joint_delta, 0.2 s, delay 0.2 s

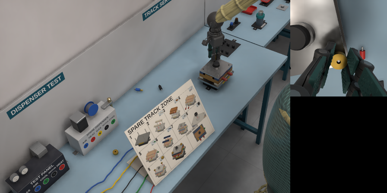R joints 138 19 17 102 -37 -46 138, 757 -229 129, 0 0 -100, 94 -33 0, 23. Torso joints 644. Base. Camera -333 953 1440, 60 -38 -70, -62 -78 -11

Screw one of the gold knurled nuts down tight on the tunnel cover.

R505485486500524508565509 B500500500
